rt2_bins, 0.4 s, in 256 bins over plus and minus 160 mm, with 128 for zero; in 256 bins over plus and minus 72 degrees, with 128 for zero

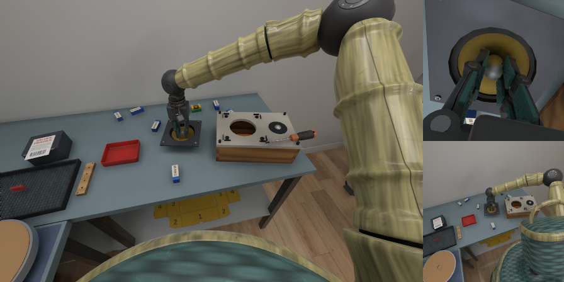R 674 167 59, -1 0 -100, 2 -100 0, 23. Base. Head 3 46. Camera 131 5 569, 69 4 -72, 6 -100 0

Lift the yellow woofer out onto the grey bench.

0 128 128 123 128 128 128 255 128 128 128 128 128
